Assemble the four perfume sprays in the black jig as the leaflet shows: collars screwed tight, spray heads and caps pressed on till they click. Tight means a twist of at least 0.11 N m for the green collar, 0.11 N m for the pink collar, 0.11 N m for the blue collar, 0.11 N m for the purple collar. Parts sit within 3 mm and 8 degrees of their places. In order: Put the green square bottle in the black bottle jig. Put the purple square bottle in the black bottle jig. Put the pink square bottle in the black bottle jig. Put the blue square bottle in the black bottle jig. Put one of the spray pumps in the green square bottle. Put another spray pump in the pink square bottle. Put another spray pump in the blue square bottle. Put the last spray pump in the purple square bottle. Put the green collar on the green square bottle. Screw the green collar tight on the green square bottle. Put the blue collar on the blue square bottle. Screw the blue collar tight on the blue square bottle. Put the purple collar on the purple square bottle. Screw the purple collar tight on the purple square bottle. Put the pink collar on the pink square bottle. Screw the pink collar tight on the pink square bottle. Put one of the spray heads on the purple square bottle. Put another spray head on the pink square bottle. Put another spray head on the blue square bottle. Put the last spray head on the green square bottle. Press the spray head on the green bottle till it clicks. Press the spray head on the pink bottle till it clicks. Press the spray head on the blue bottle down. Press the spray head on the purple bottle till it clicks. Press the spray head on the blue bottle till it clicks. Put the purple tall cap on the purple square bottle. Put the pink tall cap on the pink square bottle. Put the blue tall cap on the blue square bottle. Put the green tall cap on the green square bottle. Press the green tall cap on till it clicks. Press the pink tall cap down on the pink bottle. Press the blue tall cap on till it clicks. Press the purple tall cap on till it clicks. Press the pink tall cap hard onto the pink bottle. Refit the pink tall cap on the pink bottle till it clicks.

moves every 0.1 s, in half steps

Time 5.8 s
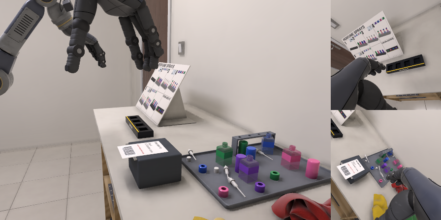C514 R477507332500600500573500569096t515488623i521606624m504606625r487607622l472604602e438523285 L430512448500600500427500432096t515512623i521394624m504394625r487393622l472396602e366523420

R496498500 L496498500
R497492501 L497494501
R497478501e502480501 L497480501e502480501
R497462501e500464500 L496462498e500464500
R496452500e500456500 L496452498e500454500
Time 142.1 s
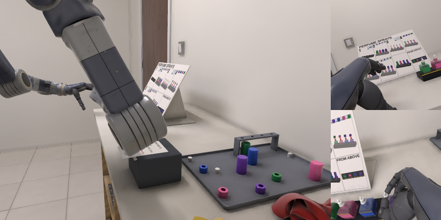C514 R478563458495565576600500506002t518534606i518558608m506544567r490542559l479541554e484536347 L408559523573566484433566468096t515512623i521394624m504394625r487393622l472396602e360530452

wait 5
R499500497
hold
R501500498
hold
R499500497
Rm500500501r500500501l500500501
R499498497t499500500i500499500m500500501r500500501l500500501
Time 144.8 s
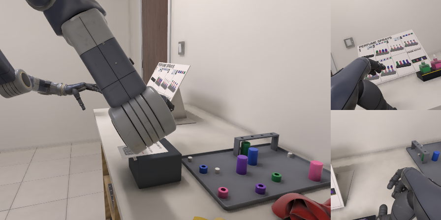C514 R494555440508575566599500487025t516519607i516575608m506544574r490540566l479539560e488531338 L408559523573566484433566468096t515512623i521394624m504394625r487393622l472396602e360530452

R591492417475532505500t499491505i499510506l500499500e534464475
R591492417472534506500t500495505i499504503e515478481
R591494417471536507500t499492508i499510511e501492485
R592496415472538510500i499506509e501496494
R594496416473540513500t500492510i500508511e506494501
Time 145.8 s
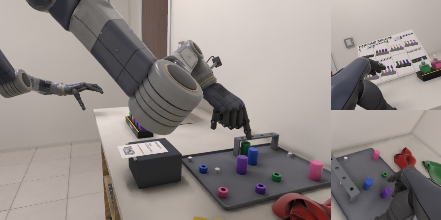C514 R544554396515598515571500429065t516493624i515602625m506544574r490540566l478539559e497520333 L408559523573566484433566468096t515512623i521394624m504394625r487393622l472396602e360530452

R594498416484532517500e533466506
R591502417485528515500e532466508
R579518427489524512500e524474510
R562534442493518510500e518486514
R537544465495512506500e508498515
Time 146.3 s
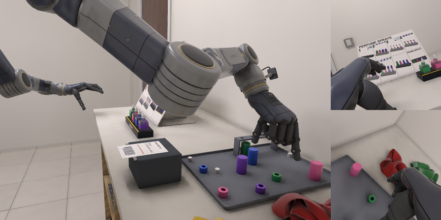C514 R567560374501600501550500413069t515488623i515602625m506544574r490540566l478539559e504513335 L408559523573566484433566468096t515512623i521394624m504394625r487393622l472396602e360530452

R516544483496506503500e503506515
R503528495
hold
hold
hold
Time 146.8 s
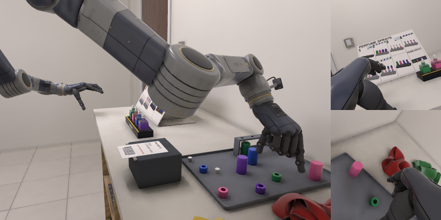C514 R568565373501600500549499413069t515488623i515602625m506544574r490540566l478539559e504514336 L408559523573566484433566468096t515512623i521394624m504394625r487393622l472396602e360530452

hold
hold
hold
R497498501
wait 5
Ri501504499m500500502
Ri503504499m499502518
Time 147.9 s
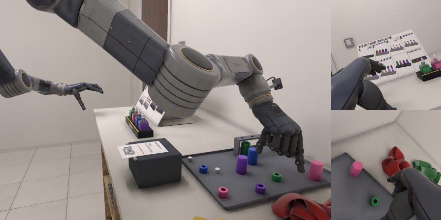C514 R568565373501600500549499413070t515488623i516602625m506544575r490540566l478539559e504514336 L408559523573566484433566468096t515512623i521394624m504394625r487393622l472396602e360530452

Ri506504499m498517538
Ri507502500m499548545
Rm501558530
Rm502537511
Rm501520500
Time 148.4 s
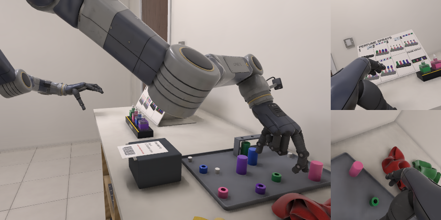C514 R568565373501600500549499413096t516488623i523606624m505595626r490540566l478539559e504514336 L408559523573566484433566468096t515512623i521394624m504394625r487393622l472396602e360530452

hold
hold
hold
R498498499499502502500t500510502i500493501m500495500
R497500501t499519502i500485501m500488500
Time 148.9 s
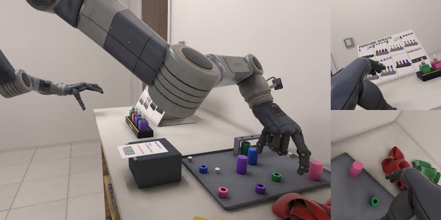C514 R568565373500600499548499412096t516490623i524604625m506605625r490540566l478539559e505514337 L408559523573566484433566468096t515512623i521394624m504394625r487393622l472396602e360530452

R497500501502500501500i500486500m500488500
Rt500512500i500489500m500488500
Rt500512500i500488500m500488500
Rt500514500i500487500m500488500
Rt500513500i500488500m501488500
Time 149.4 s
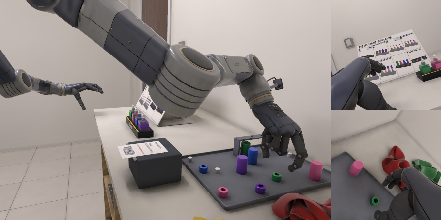C514 R568565373500600500548500412052t515515625i524581625m506584625r490540566l478539559e504514337 L408559523573566484433566468096t515512623i521394624m504394625r487393622l472396602e360530452

Rt500509500i500489500m501488500
Rt500502500i500495500m500489500
Rt500502500i500496500m500495500
Rt500502499m500499500
Rt501511498i500494499m500497499r500500498l500501498
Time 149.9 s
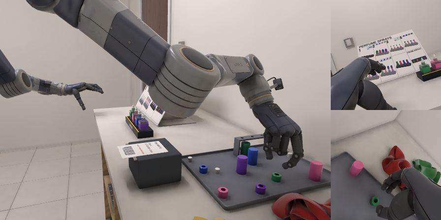C514 R568565373500600500548500412032t515524624i524570625m506571625r490540566l478539559e504514337 L408559523573566484433566468096t515512623i521394624m504394625r487393622l472396602e360530452

R498500499t500503499i500498499m500498499r500500499l500501500
R498514499t500497500i500501500m500499500r500500501
R497530501r500500501
R497538501498498499500
R498536499l501499500
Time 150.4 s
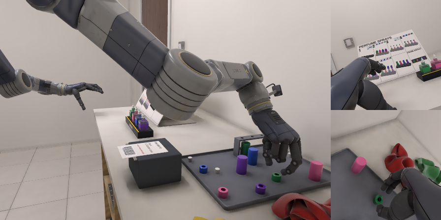C514 R568571374500600500549500413031t515524624i524570625m506570625r490540566l478540559e503516338 L408559523573566484433566468096t515512623i521394624m504394625r487393622l472396602e360530452

R496530498
R496522498
hold
R498502499
hold
Rt500507500i500496500m500495500
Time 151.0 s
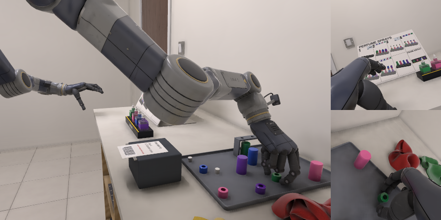C514 R568576374500600499549499413031t515523624i524570625m506570625r490540566l479539559e502518339 L408559523573566484433566468096t515512623i521394624m504394625r487393622l472396602e360530452

Rt500510500
Rt500506500i500496500m500495500
Rt500503500i500496500m500495500
Rt500502500i500496500m500495500
Rt500498500i500498500m500499500
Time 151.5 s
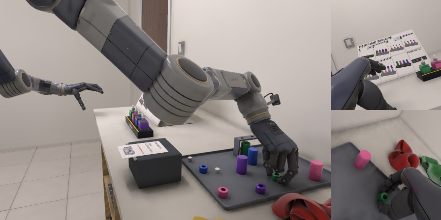C514 R568576374500600499549499413017t515531624i524563625m506563626r490540566l479539559e502518339 L408559523573566484433566468096t515512623i521394624m504394625r487393622l472396602e360530452

Rt501511497i499496499m500496498r500500499l500501499
Rt502522492i498491497m499491496r500500497l500500497
Rt503526490i498489496m499489495
Rt502521492r500500497l501500497
Ri499488496m500488495r500500497
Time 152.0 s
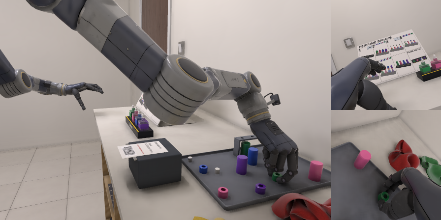C514 R568576374500600499549499413013t516534623i523563625m506562625r490540563l479539556e502518339 L408559523573566484433566468096t515512623i521394624m504394625r487393622l472396602e360530452

Rt501519493m500489495r500500497l501501498
Rt501518494i499489497m500490496r500500497l500500498
Rt500517494i498491497m500491496r500500497l500500498
Rt500516494i498492497l500500498
Rt500515495i498493497m499492497r499501498l500501498
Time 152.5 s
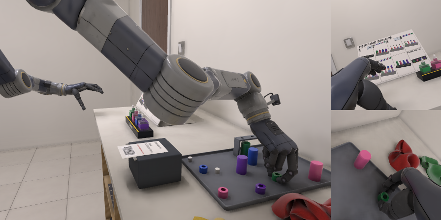C514 R568576374500600499549499413013t515533624i524562625m507562625r491540558l479540553e502518339 L408559523573566484433566468096t515512623i521394624m504394625r487393622l472396602e360530452

Rt501514496i499493498m499493498
R494484503r500501499l500501499
R487458511500496500500m500493497r500501499l500501499e508486493
R472440528501486498500e508484489
R451438554500474500500t500512496i499493498r500501499e503490490
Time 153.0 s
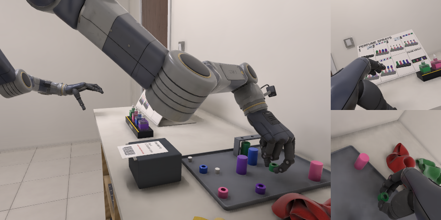C514 R566569377500600500553499415014t515533624i524562625m506562625r490542557l478541551e503516337 L408559523573566484433566468096t515512623i521394624m504394625r487393622l472396602e360530452

R435448572500462500500t500513496r500501499l500501500e503496499
R427460583500452500500t500514495e503498504
R422470588499444502500t501516495i498492498m500492497r499501499e503500506
R420474591499440502500t501516494i498492497e508496511
R421476590502436501500e511492513
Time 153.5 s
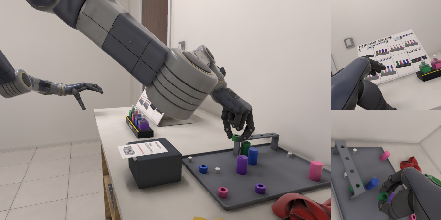C514 R546558400501600499585499448014t515533624i523562625m506562625r490543556l478542551e504515338 L408559523573566484433566468096t515512623i521394624m504394625r487393622l472396602e360530452

R425476587502434501500t501515495e513488514
R427476583502432501500t501516494e516486517
R428478582502432501500t501518494i499491497m500491496e518484518
R429482578499432502500t501519493m500490496e519484524
R431484579499432502500i499490497e518484525
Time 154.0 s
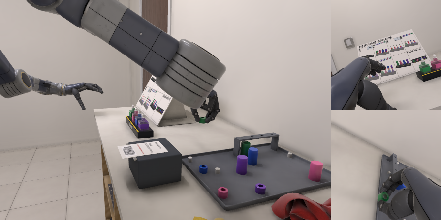C514 R526552422500600499600500509013t515533624i524562625m507562625r489543556l478542551e508511342 L408559523573566484433566468096t515512623i521394624m504394625r487393622l472396602e360530452

R432488577502432501500e517482527
R432492577502434501500e518482530
R430494576502434501500e518482534
R432496577502432501500t501518494i498491497m499491496e518482539
R432498577502432501500e517482545
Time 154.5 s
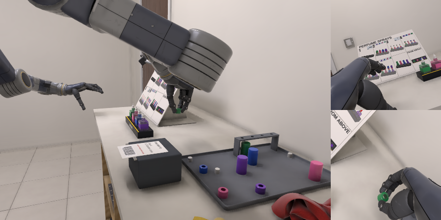C514 R508551444501600499574500567013t515533624i524562625m507562625r489543556l478542551e513506352 L408559523573566484433566468096t515512623i521394624m504394625r487393622l472396602e360530452

R431498579502432501500e515480553
R429498583502434501500t501516494i498492497e512480563
R428500586502434501500e509478573
R425500587502434501500e505478582
R423498591502436501500t501518494i499491497e497478591
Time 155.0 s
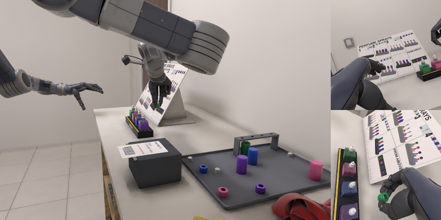C514 R488551467501600499520501598013t515533624i523562625m506562625r489543556l478542551e517500370 L408559523573566484433566468096t515512623i521394624m504394625r487393622l472396602e360530452

R424498593502440501500t502520493i499490497m500490496e489478598
R425500591501444503500e478482602
R428500584501452503500e468490594
R438500576502464501500e462496584
R449506559502474501500t501518494i498491497e465500567
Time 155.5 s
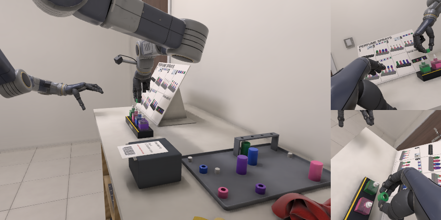C514 R470551489500600499474501597013t515534623i524562625m506562625r489543556l478542551e510495396 L408559523573566484433566468096t515512623i521394624m504394625r487393622l472396602e360530452

R462512541502484501500
R477510526502492501500
R490506511t501514496i498493498m499492497
Rt501511496i499495498m500494497
Rt501510497
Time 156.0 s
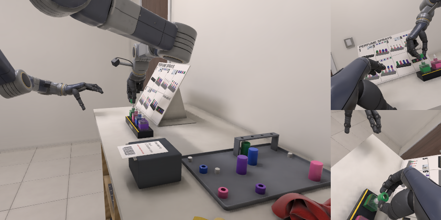C514 R462553497500600499464501593014t515533624i523562625m506562625r489543556l478542551e505496403 L408559523573566484433566468096t515512623i521394624m504394625r487393622l472396602e360530452

R502498496
Rt501513496
Rt501515495i499493498m499493497
R502498496t501516495
hold
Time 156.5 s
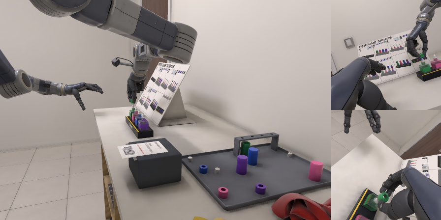C514 R463553497500600499464501593014t515533624i524562625m506562625r489543556l478542551e506496402 L408559523573566484433566467096t515512623i521394624m504394625r487393622l472396602e360530452

hold
Rm500492497
Rt500515495
Rt500514495
R499500497501500503500
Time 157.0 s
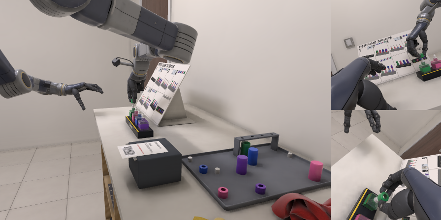C514 R463553497500600499464501593013t515533624i524562625m506562625r489543556l478542551e506496402 L408559523573566484433566468096t515512623i521394624m504394625r487393622l472396602e360530452

R500502496502500505500
R502508496503500504500
R501514498
R499518497
R499518497
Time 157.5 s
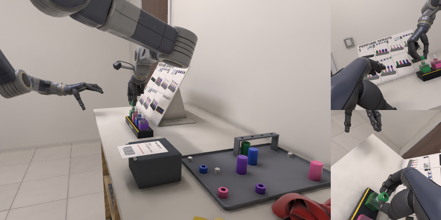C514 R463557497498600500464499593013t515533624i524562625m506562625r489543556l478542551e505499401 L408559523573566484433566468096t515512623i521394624m504394625r487393622l472396602e360530452

R499516497
R499512497
R499510497
R499506497
R499502497
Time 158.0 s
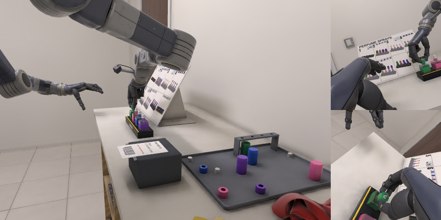C514 R463560497498600500464499593013t515533624i524562625m506562625r489543556l478542551e505501401 L408559523573566484433566468096t515512623i521394624m504394625r487393622l472396602e360530452

hold
hold
R499500497500520500500
R499498497500542500500
R497498496500560500500t502515495i498492498e484530501
R497500496500574500500t502514495i498493498m500493497e465558502
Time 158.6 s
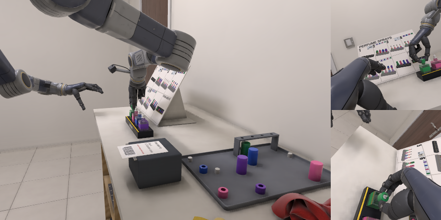C514 R463560497498600501490499600013t515533624i524562625m506562625r489543556l478542551e504503400 L408559523573566484433566468096t515512623i521394624m504394625r487393622l472396602e360530452

R496500498500584500500t502515495m500492497
R496500498500592500500t502517494i498491497m500491497
R496500498500598500500t502520493i498490497m499490496
R496500498500600500500e430504565
R496502498500600500500
